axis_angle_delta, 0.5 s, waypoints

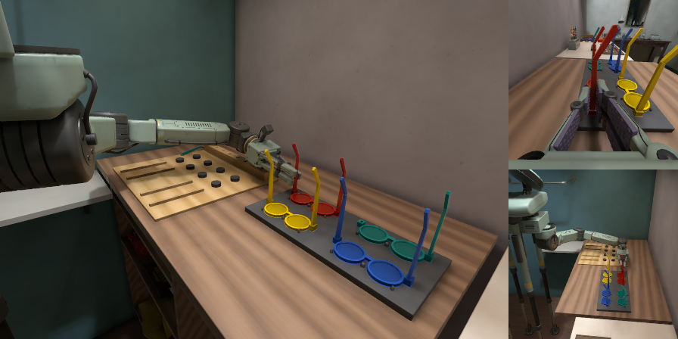R 720 -11 867, -5 -97 -22, -100 4 3, 10. Base. Camera 207 -403 1135, 64 67 -37, 73 -68 3

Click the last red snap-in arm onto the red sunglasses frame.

position: 0.0 0.0 0.0; rotation: 0.37 0.00 -0.93 0.3; gripper: 0.0
base: 0.0 0.0 0.0
